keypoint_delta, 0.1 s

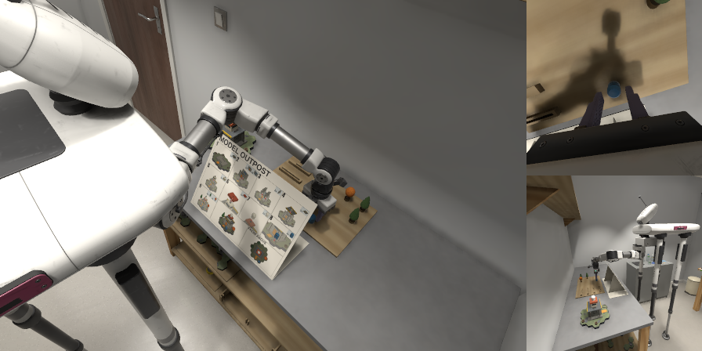R 246 872 625, 3 100 1, 62 -1 -78, 40. Base. Camera 931, 6 74 67, 100 -7 0

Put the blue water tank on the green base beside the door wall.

R500517501500499500500500500 B500500500
